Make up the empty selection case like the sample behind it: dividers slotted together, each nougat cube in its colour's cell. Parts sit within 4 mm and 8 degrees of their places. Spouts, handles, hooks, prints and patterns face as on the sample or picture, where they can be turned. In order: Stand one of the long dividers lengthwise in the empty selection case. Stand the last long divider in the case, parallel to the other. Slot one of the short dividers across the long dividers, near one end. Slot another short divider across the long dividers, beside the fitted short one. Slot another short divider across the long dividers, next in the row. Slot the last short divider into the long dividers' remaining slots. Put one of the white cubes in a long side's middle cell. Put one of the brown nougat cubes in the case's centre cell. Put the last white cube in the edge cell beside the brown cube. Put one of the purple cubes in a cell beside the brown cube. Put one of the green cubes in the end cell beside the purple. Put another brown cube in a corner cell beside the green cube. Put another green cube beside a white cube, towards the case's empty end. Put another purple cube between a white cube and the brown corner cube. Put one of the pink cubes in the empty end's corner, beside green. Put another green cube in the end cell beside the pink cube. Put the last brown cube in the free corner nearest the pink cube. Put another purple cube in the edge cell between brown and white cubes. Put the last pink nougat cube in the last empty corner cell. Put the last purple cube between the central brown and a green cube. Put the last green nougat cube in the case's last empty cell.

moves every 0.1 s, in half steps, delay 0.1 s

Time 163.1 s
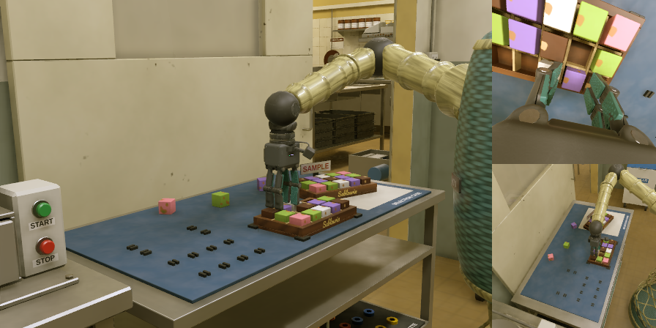C511 R521588585500600500433500425052e601500670

R493488501500502500500
R484480505500506500500
R456476515500514500500
R427478527500524500500e467484485
R402484534501534498500e451486481
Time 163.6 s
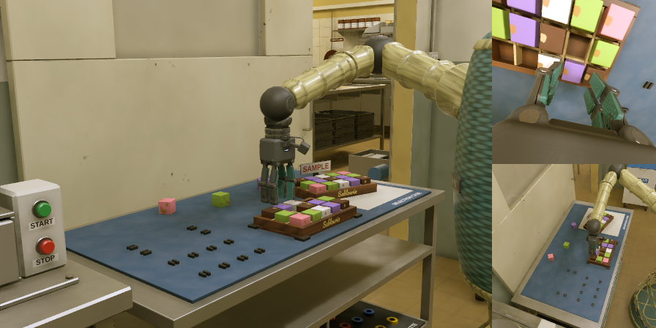C511 R516584587500600500429500429052e599498669

R389492538500544500500e441486475
R383496540502550501500e435482470
R383498541502554501500e432484466
R381498541501556503500e431488463
R381498541501556503500e429490460
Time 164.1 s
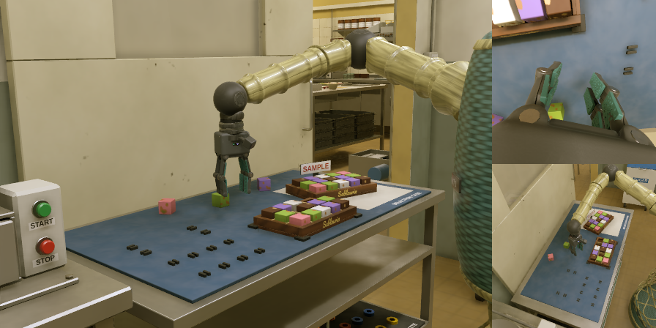C511 R487582597501600500407501464052e583494662

R381500541501552503500e427498459
R383500540501548503500e426502456
R392504537502540501500e430502453
R405506533504530502500e437508457
R428510525503520504500
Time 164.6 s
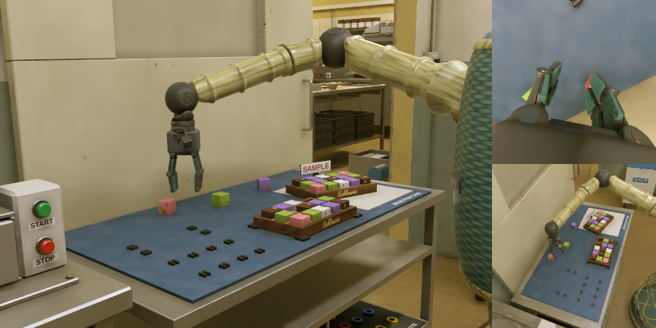C511 R455582608501600499401501510052e563494650

R452512517501512503500
R475510509
R489508503
hold
R500500500
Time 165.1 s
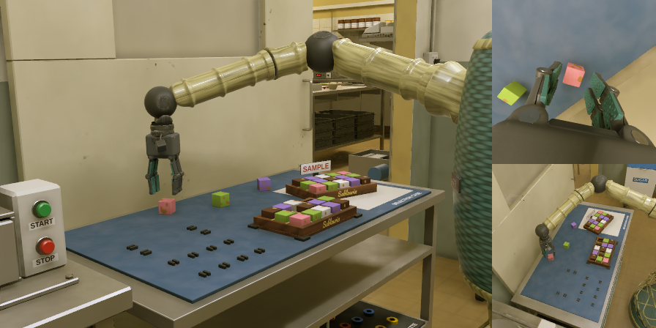C511 R443585612501600500402501520052e554496644

hold
hold
R502500501
hold
hold
hold
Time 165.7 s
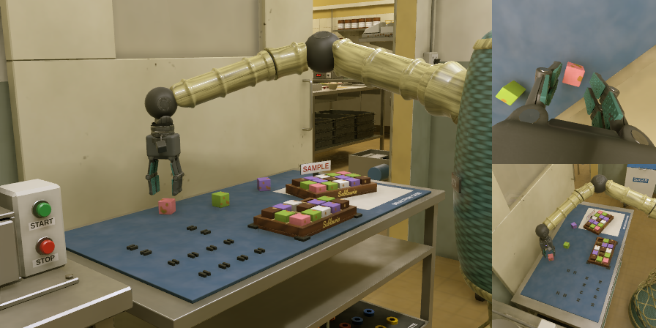C511 R443585613500600500402500520052e555496644

hold
hold
R500498496
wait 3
R500508496
R499518493
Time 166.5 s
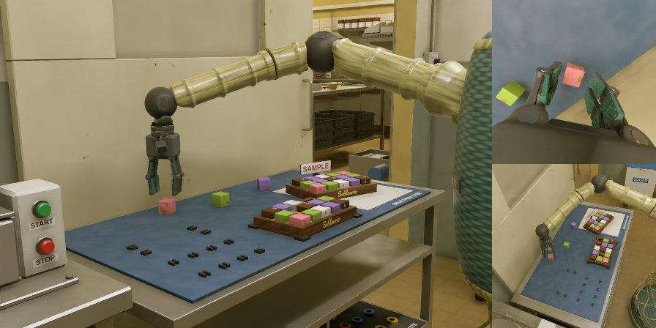C511 R443585612500600500402500520052e554496644

R499528493
R500532496
R501524498e496516503
R502514501
R500506500
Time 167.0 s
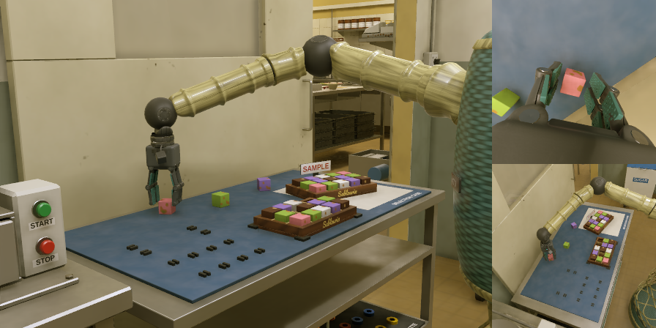C511 R442592611500600500402500520052e553499643

hold
hold
R501498498500500500483
hold
hold
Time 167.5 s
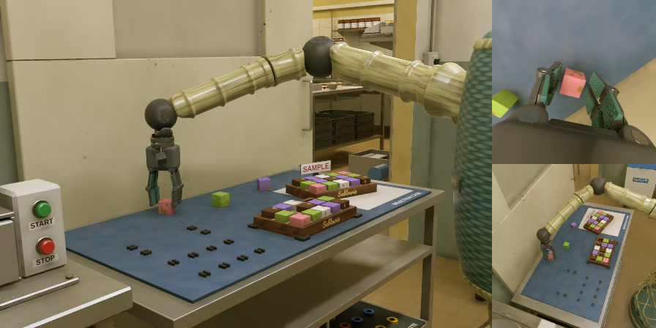C511 R442593611500600500402500520044e553499643

hold
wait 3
R502500501
hold
hold
hold
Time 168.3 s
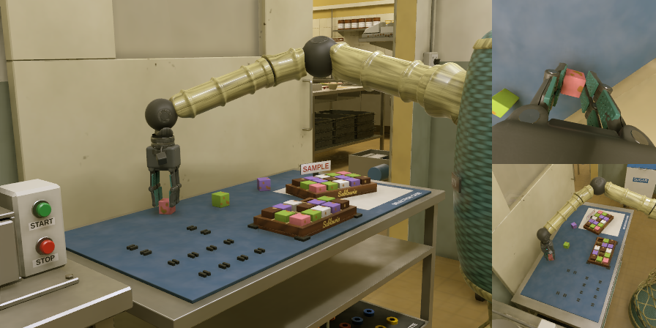C511 R443593611500600500402500520036e553499644

R501488498500504500500
R505472498500510500500
R520448497500520500500
R540432497502530501500e541462520
R570436497502546501500e565460535
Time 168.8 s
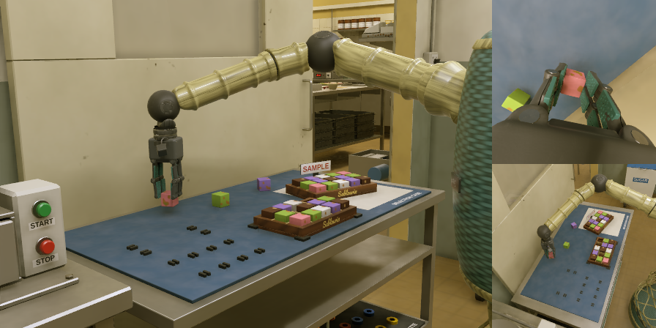C511 R446585611500600500405500531036e555496645

R599452497500560500500e584464547
R617472497498572499500e593470550
R624488498498578499500e596482549
R622498497499580497500e595492547
R618500495499582497500e593498543
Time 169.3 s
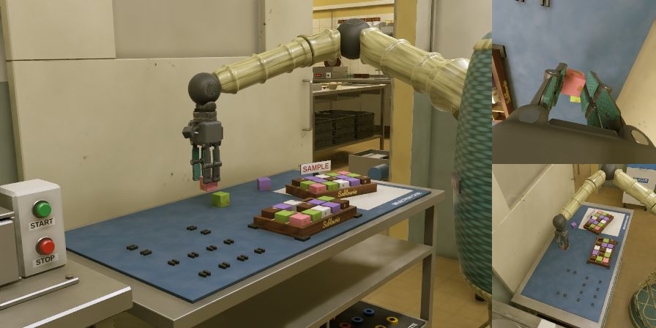C511 R474576611499600500442499581036e578487657

R618500495499584497500e594506541
R621500499499584497500e598516541
R624500498499582497500e604526540
R624500496499580497500e606540539
R624500496499576497500e610554536
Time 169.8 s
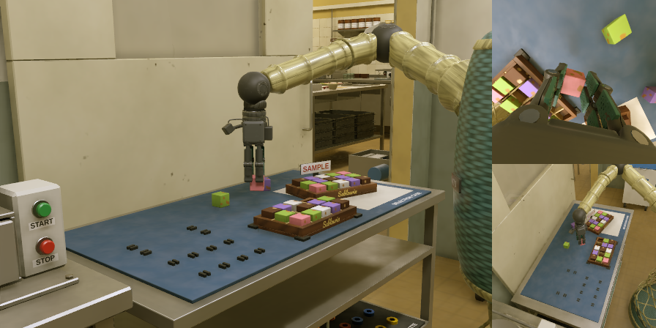C511 R507576610499600500516500599036e606490669

R620502496499568497500e607570533
R609506495499554497500e599586528
R595508496499542497500
R572510498499526497500
R551512498499514497500
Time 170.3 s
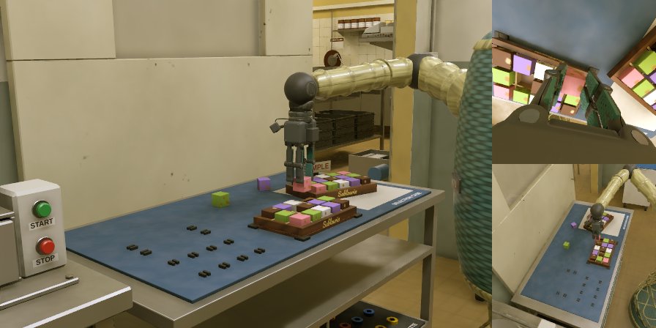C511 R537577610499600500564501577036e635511677

R530512498
R513510500
R503506499501500498500
hold
hold
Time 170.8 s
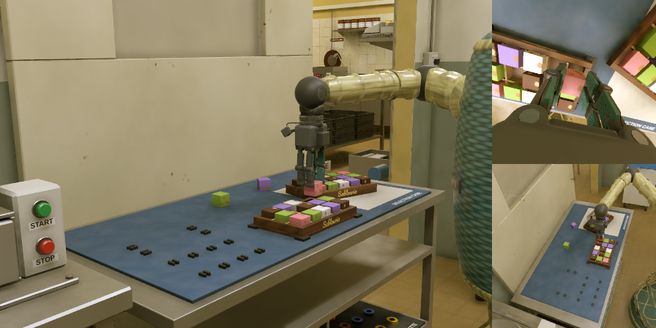C511 R542580610500600500567500574036e642521678

hold
R500498500
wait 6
R500500500
hold
hold
hold
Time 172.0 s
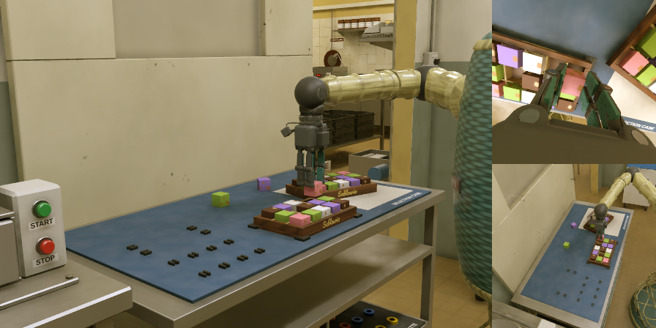C511 R542580610500600500567500574036e641521678

R498506504
R495514509
R497522505
R499526502
R501528498
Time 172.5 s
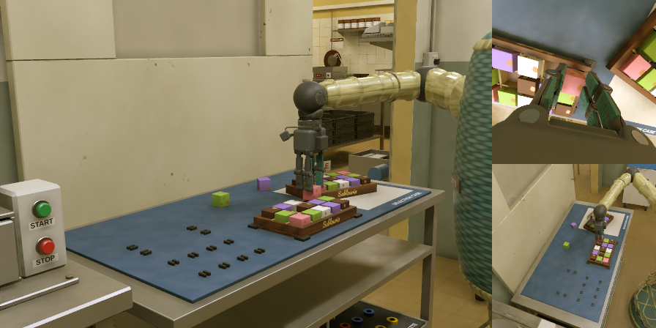C511 R542584612500600500567500574036e642522678

R501528498
R501522498
R500514500500500500516
R501508498
hold
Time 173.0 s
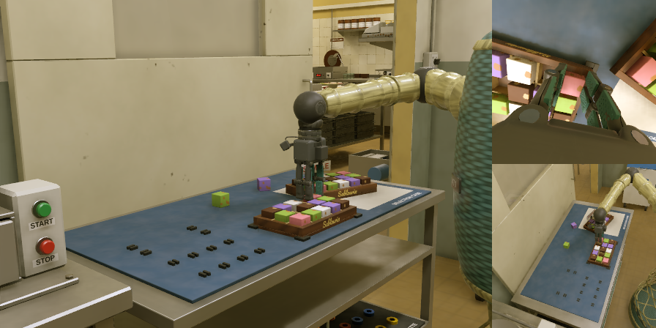C511 R542590612500600500567500574042e641523678

hold
R498500499
hold
hold
hold
R500484500
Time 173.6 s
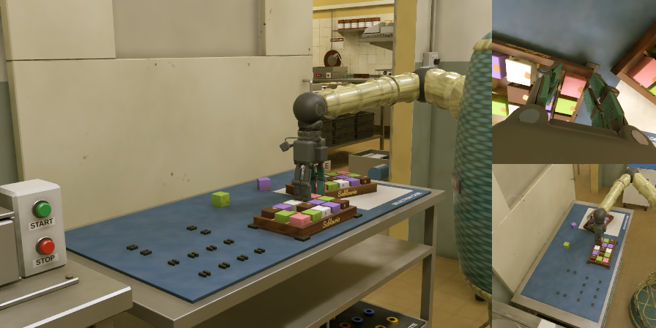C511 R541590612500600500567500574052e641522678

R497470505500502500500
R484464534502508501500
R468466564502518501500
R455476592500528500500
R448488606500534500500
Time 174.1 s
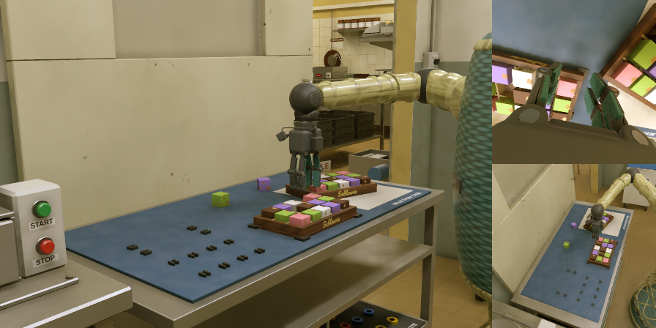C511 R538583619500600500572500570052e643523678

R447496612501540498500
R446498614503544499500
R446498614502542501500
R447500612502540501500
R451504605502534501500
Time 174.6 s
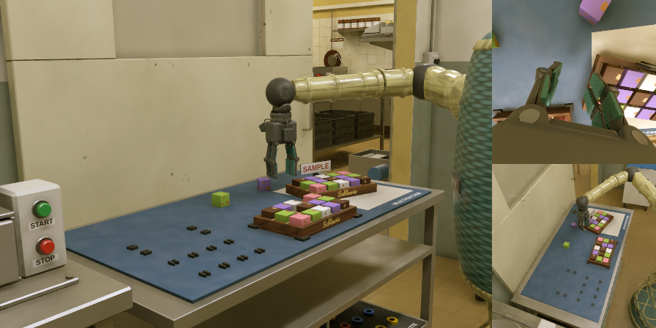C511 R523582650501600499592500539052e640519678

R455506592504528502500
R465508570504518502500
R475510546502510501500
R485510524
R494508508
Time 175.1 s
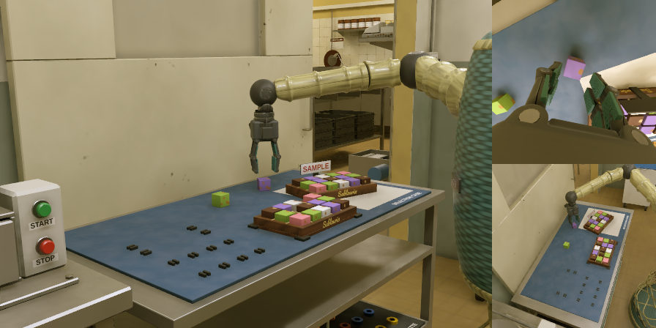C511 R512584672500600499598500517052e631510677

R497504501
hold
hold
hold
hold
R501512498
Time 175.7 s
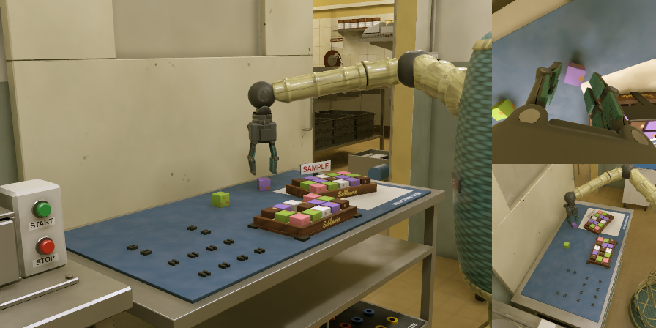C511 R511585673500600500599500517052e630510677

R500526500500498500500e499510502
R503528504e499512502
R503522504e497506501
R502512501e502506501
hold
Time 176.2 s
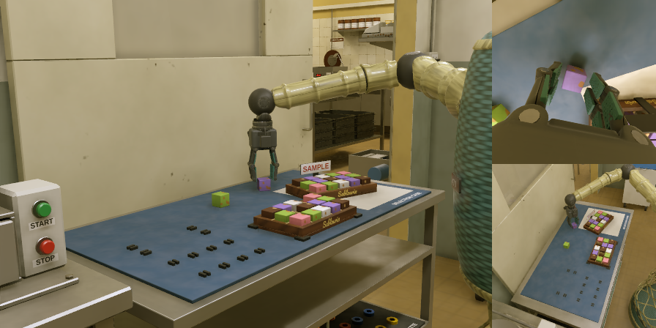C511 R511591674500600499598500518052e630511677

hold
R500496496502500501484
hold
R498498495
R497500496501500498497
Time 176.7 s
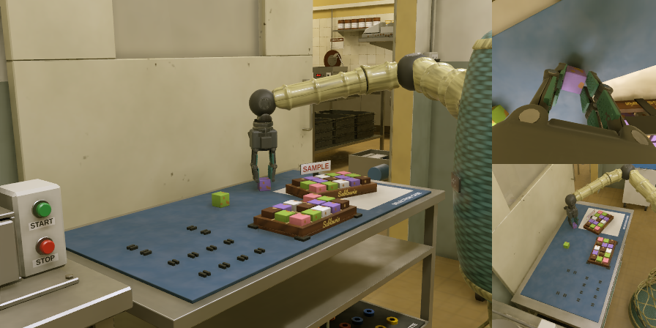C511 R512591674500600500598500518037e630512677

hold
R499500497500500500490
hold
R501500498
R500500500500500500503
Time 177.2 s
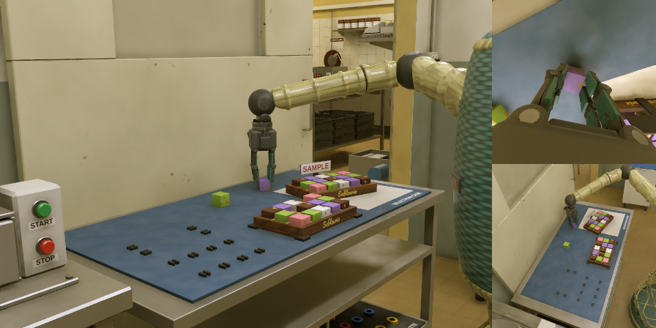C511 R511591674500600500598500518033e629511677

hold
hold
hold
R502500501
hold
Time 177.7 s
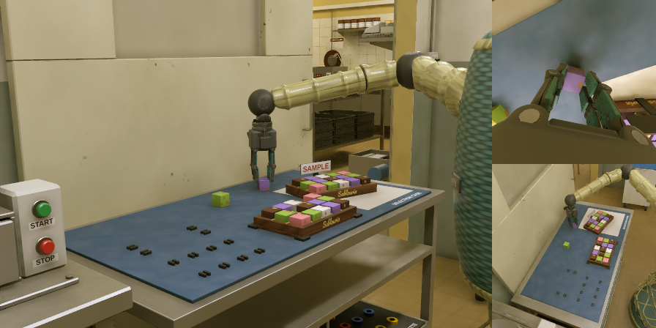C511 R511591674500600500598500518037e629511677

hold
hold
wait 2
R500496496
hold
hold
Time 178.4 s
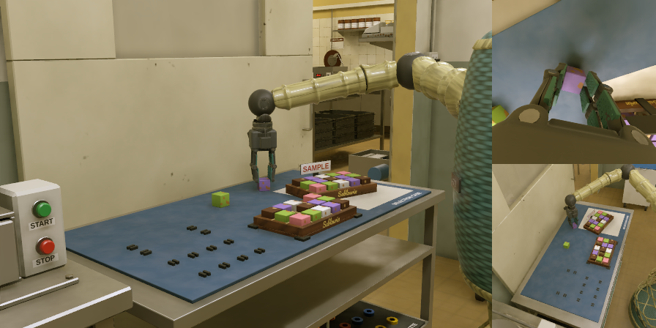C511 R511591674500600500598500518037e630511677

R499498497
R497498496
R499496497
R500484496500498500500
R502468492500496500500
R503444472500492500500
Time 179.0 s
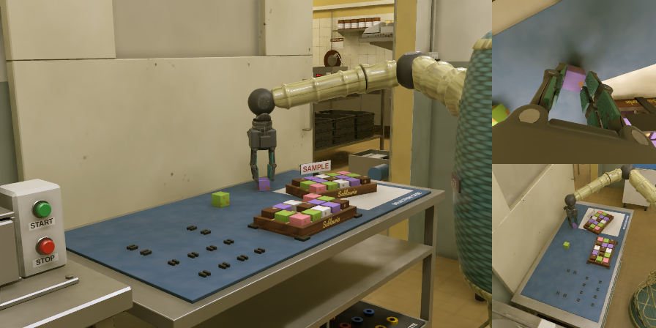C511 R511590673500600500598500519037e630511677

R509428446500488500500
R516436411500482500500
R523458385500478500500
R523478372501474498500
R522492366501472498500e488490498
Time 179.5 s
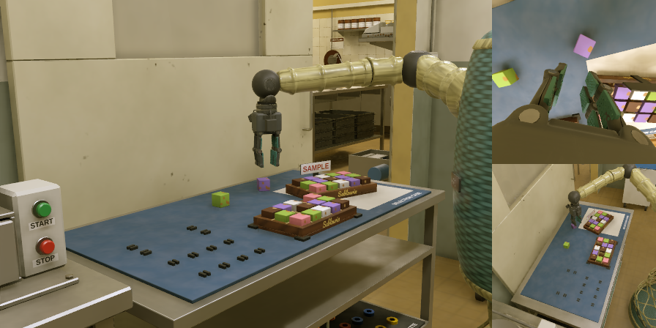C511 R515575656499600500595501532037e633510677

R522498366498470499500
R523500367498470499500
R524500370498470499500
R523502372498472499500
R523504372496474498500e449452484
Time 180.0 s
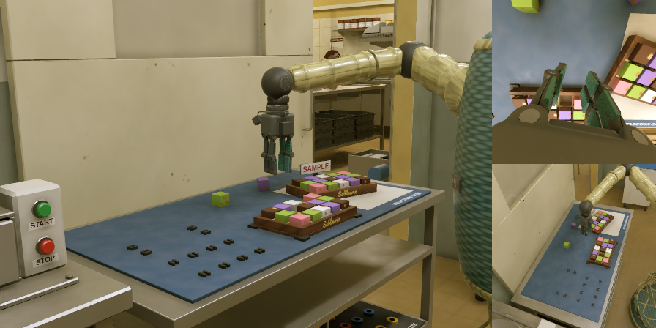C511 R521574620500600502583499556037e627502675

R524502370498474499500e441450480
R521502375498478499500
R518506385497482501500
R516512411497488501500
R512514439e456478481
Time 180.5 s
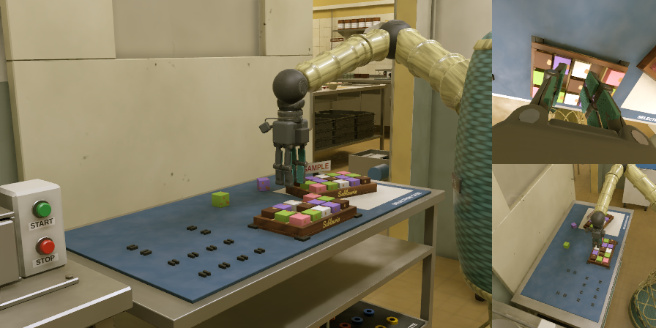C511 R527575587500600501569499573037e610486668

R507512465e473494490
R502510483e488504498
R501506494e496504500
R501502498498498499500
hold
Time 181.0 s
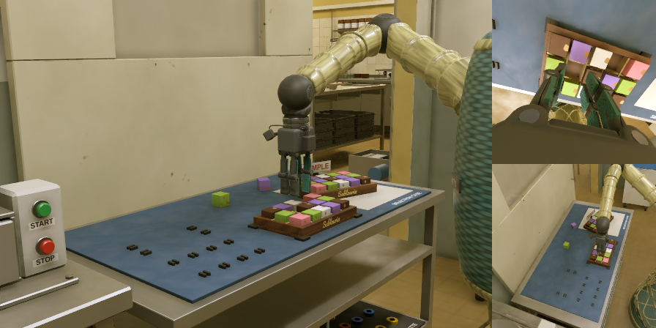C511 R529578578500600501567500574037e603483665

hold
hold
R500500500
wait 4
R502502501
hold
hold
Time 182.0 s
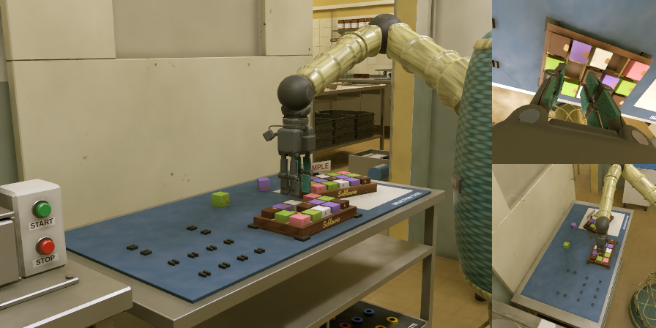C511 R529578578500600500566500575037e603484666

hold
R498498512500502500515
R494500528500504500500
R489500555500508500500
R483500582500512500500e556544528
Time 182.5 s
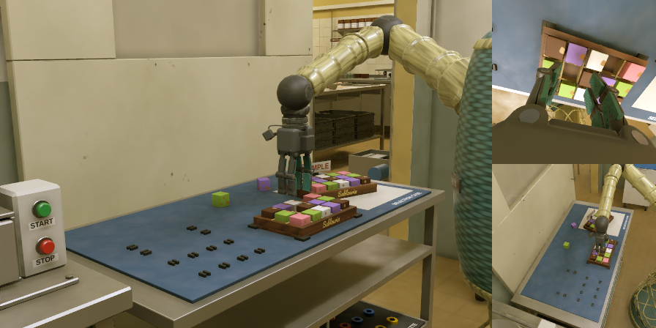C511 R529578581500600500567500574052e606485667

R481498603500516500500e567558531
R481500617500522500500e565558526
R479500620502526501500e559552520
R477500619503526499500e550550517
R476500621503528499500e541544513
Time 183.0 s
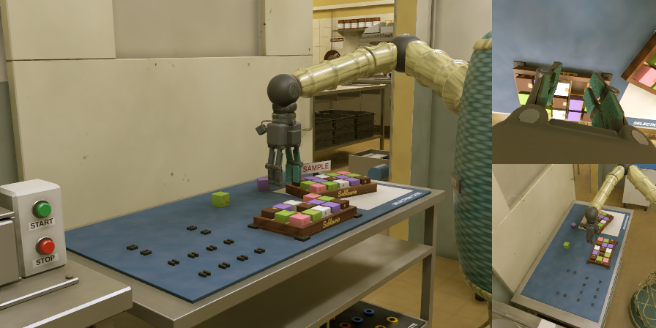C511 R523578610500600499579501561052e623499674

R480500623503528499500
R480498623502528501500
R479498620502528501500
R476500621504526500500
R477504619504524500500
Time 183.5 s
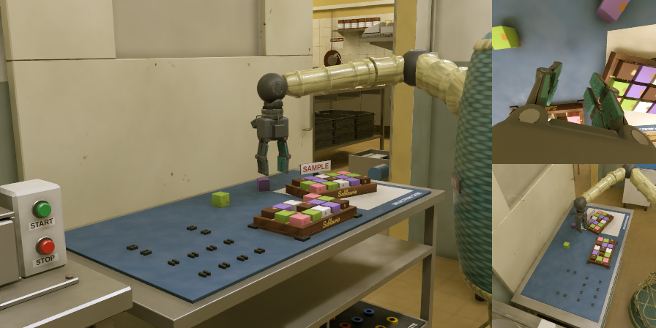C511 R517578643500600498592501539052e632509677

R479508611503520499500
R482516597502514501500e493504501
R486522569504510502500e493506501
R492526541
R493518517
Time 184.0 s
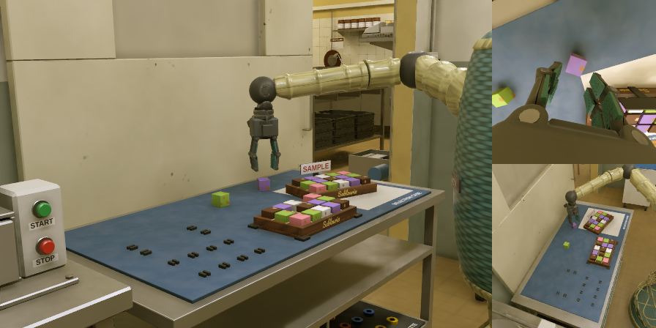C511 R512582671500600499597500523052e631511677

R496510503
hold
hold
hold
hold
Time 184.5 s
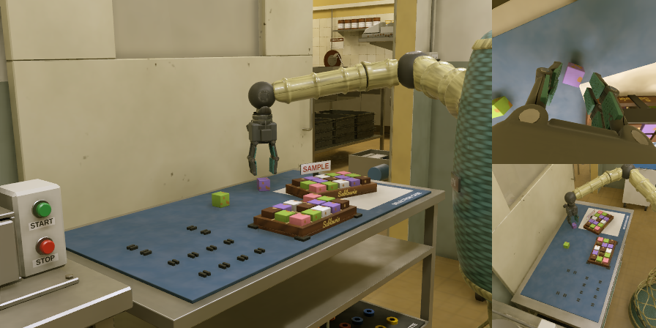C511 R511585673500600500597500523052e630510677

hold
hold
hold
hold
hold
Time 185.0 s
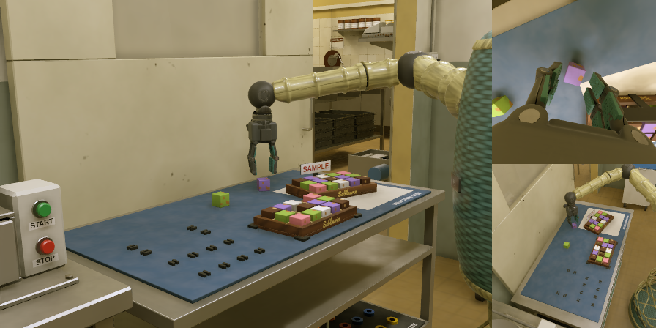C511 R511585673500600500597500523052e630510677

hold
R501502503
R503502506
hold
hold
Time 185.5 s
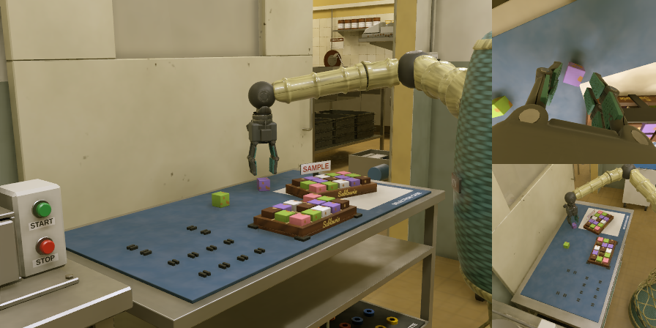C511 R511586673500600500597500523052e631511677

R498498495
R500498496
R502506496500502500500
R501518498500506500500
R497526496501506498500
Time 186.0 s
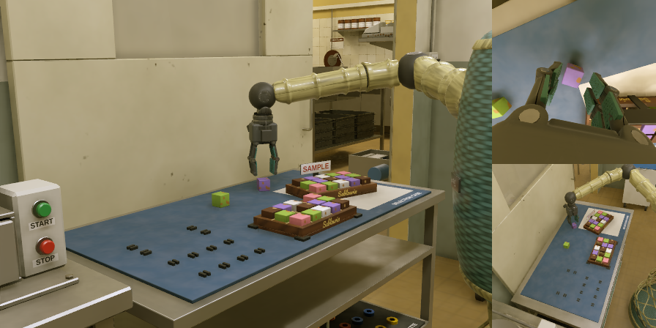C511 R512586674500600500598500522052e631511677

R499524497501504498500
R501516498
hold
hold
R498500499499500502483
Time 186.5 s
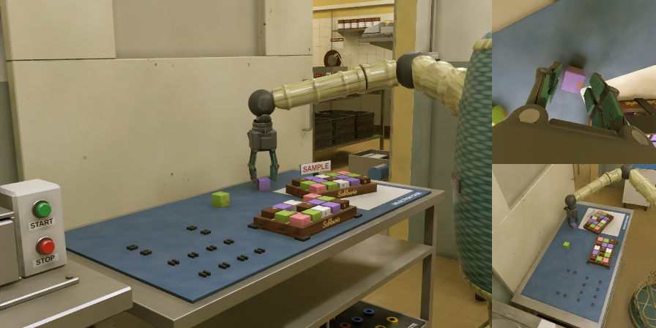C511 R512591674500600500598499519052e629510677

hold
R500500500500500500500
hold
hold
R502500501
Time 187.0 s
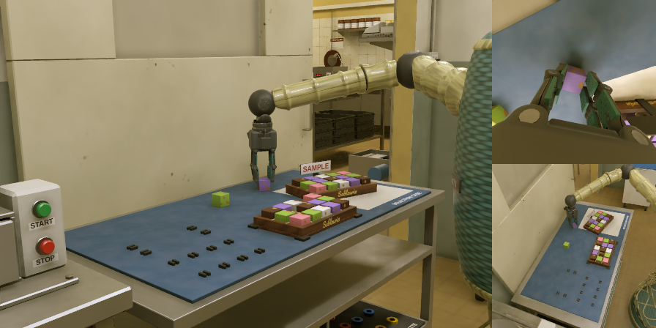C511 R511592674500600500598500519035e629511677

hold
hold
R501500498
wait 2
R502484496500498500500
R502466492500496500500
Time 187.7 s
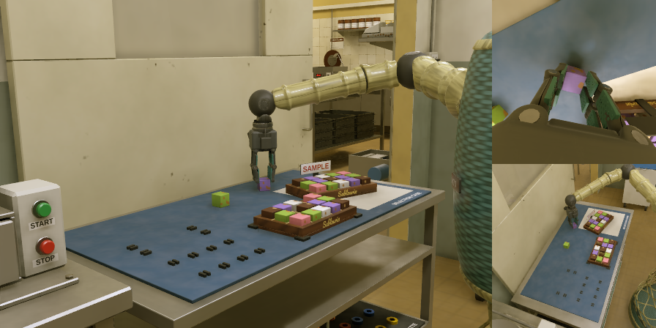C511 R512592674500600500598500519035e630511677

R504442471500492500500
R506428442500488500500
R512436409500482500500
R518456382501478498500e504498500
R522478369501474498500
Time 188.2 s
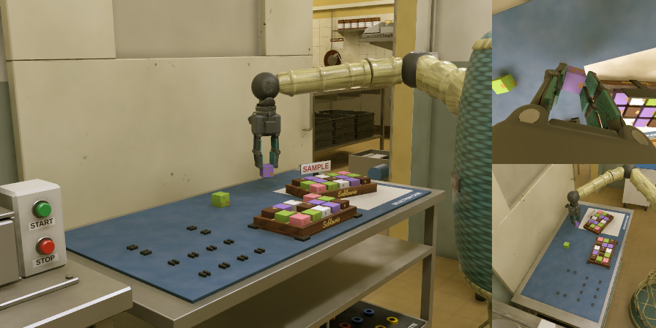C511 R514577660499600500595501530035e633510677

R524492366500472500500
R524496366498472499500
R522498366498472499500
R521500368498470499500
R523502372498470499500e461464488
